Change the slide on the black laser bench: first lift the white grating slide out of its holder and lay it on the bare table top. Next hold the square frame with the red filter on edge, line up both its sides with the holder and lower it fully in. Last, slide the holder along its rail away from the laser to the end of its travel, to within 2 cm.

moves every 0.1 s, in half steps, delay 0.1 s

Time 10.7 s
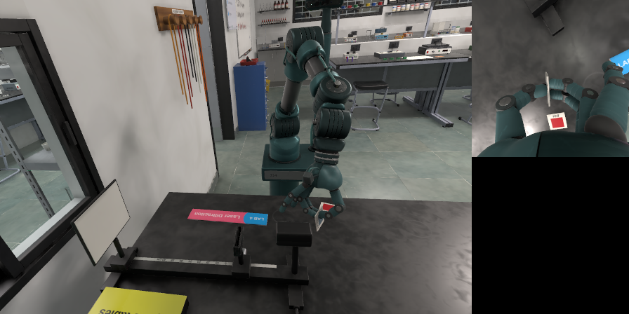C528 R546620377483593467423509564000t500487628i535587640m512504631r488504631l465587640

R500534500
R497520500
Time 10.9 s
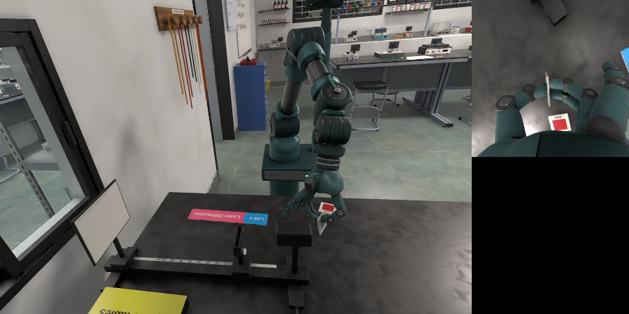C528 R547623377484593467424509564000t500487628i535587640m512504631r488504631l465587640

R500510500
R500506500
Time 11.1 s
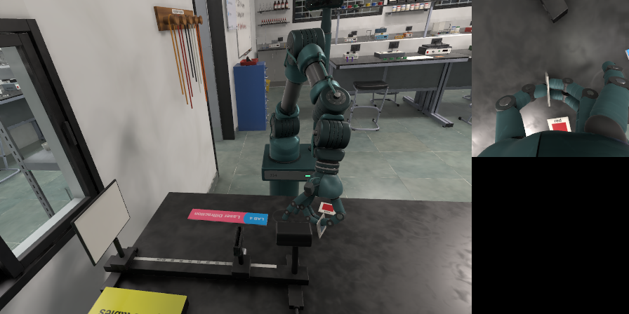C528 R547626377484593468423509564000t500487628i535587640m512504631r488504631l465587640

hold
hold
